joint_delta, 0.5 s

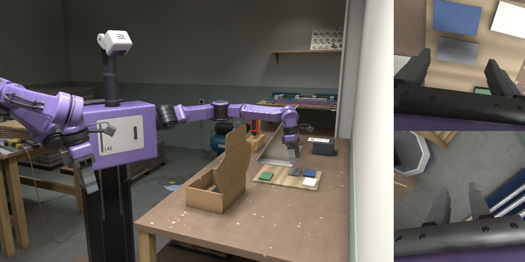R joints 143 39 38 84 110 95 -92, 555 -261 242, 1 17 -98, 100 -7 0, 34. L joints 124 86 53 58 67 92 -27, 440 737 84, 17 9 -98, 48 -88 0, 94. Torso joints 733. Base. Camera 1372 -485 574, -80 56 -23, 58 82 -1

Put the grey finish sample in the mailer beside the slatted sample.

R499499500499500501499500 L495499497499509483502500 B500500500
